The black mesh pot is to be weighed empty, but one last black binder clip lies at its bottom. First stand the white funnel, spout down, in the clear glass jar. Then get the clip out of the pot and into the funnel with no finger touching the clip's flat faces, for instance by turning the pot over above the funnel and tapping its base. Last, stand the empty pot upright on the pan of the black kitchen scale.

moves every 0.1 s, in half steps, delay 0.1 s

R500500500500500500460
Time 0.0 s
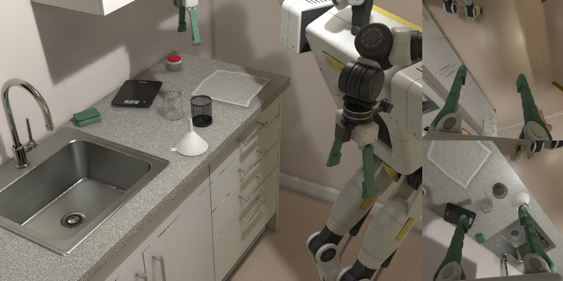C533 R472710740500600500541500409124e542622764 L573710521500600500541500409124e646619506

R502506490500500500460
R504514474500498500460
R506528454498494502460
R508540434496490501460
R509548422495484503466
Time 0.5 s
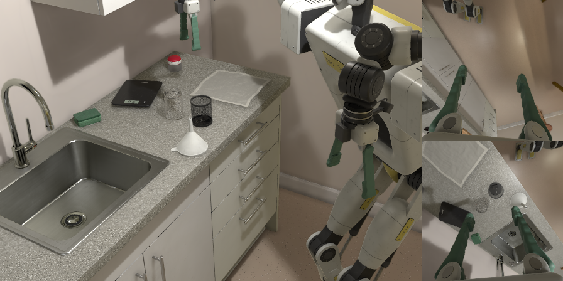C533 R473715733499600499544499410087e540623764 L573710521500600500541500409124e646619506

R508554418493478505500
R506556417491474504500
R505560419490474506500
R502562423490472506500
R500566424490470508500
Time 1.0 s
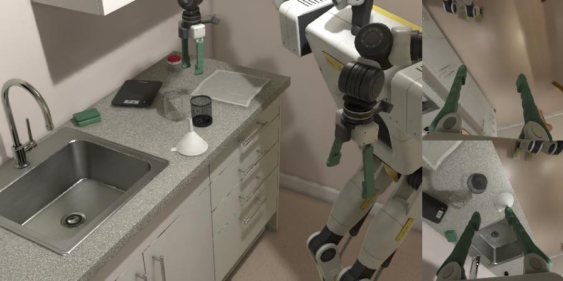C533 R475730710496600493563497422060e531629764 L573710521500600500541500409124e646619506

R497570430490470508500
R496570436490468510500
R493568445492468510500
R493564458492468510500
R494554472492476508500
